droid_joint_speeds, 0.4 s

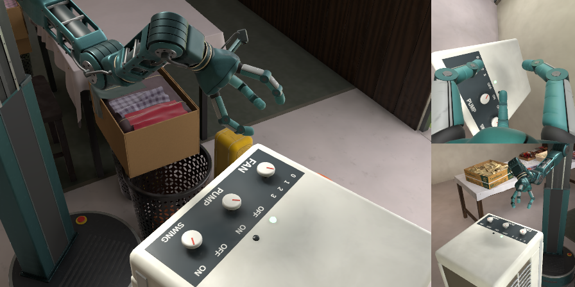R joints 29 65 69 50 -113 48, 715 -210 1322, 79 -4 -61, 24 -90 37, 79, tips 0 -49 153, 41 24 153, -41 24 153. Torso joints 811. Camera 817 -961 1896, -19 73 -66, 96 26 2

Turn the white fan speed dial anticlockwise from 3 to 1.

done
